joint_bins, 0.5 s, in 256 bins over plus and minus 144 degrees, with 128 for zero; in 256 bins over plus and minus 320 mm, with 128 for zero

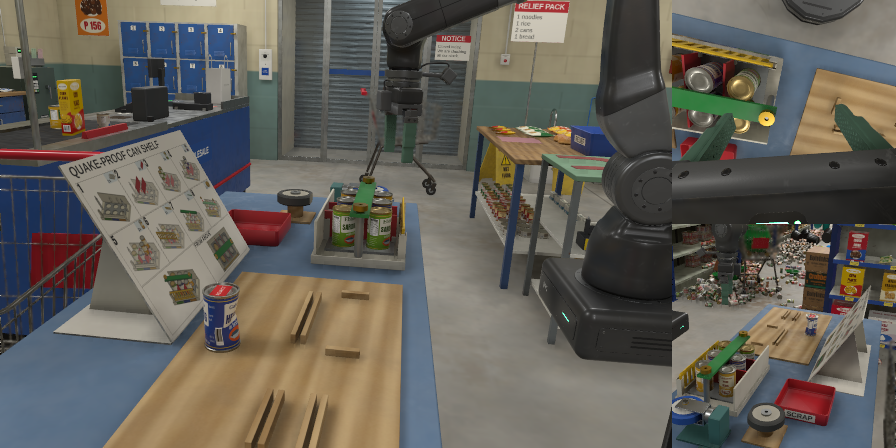R joints 9 21 91 0 67 155, 470 -129 255, 0 0 -100, -28 96 0, 110. Torso joints 503. Base. Camera 487 913 419, 9 -95 -29, -99 -11 4

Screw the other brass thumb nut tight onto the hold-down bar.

done
